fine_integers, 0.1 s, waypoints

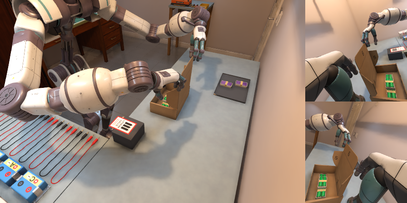R 764 -174 1078, -1 34 -94, 50 82 29, 66, tips 21 15 153, 30 101 155, 6 101 155. L 757 186 1080, 0 -35 -94, -52 80 -30, 66, tips 21 -15 153, 30 -101 154, 6 -102 154. Base. Camera 1005 -774 1582, -36 66 -66, 88 47 -1
76364,-17423,107843,-7674,-29001,-5085,6621,2130,1474,15302,3015,10125,15483,556,10146,15470,75663,18647,108044,8128,-28866,5193,6562,2150,-1530,15316,3032,-10098,15448,583,-10167,15407,0,0,0

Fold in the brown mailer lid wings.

79446,-16533,107939,-8925,-27142,-4062,6532,2112,1474,15297,3040,10130,15483,563,10157,15476,78809,17921,108085,9326,-27010,4163,6605,2185,-1528,15315,3029,-10055,15448,560,-10127,15420,10,-1,0
